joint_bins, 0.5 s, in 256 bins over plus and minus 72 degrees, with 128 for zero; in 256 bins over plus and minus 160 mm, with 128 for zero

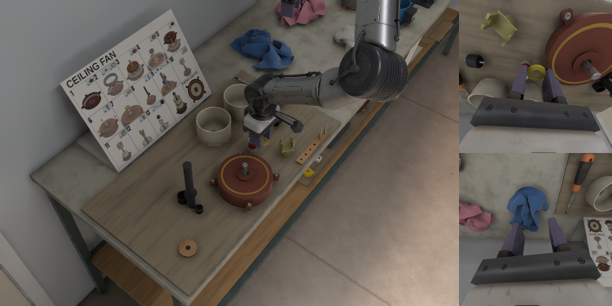R joints -39 11 -48 133 -22 -98 84, 60 -56 248, 1 0 -100, 67 74 0, 45. L joints 25 54 -84 101 37 -55 7, 279 304 110, 0 0 -100, 83 56 0, 31. Torso joints 671. Base. Camera 615 1105 1105, -19 -60 -78, -96 30 0

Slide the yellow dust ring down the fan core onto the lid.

128 128 128 128 128 128 128 123 139 134 132 116 152 132 103 0 128 128 128 128
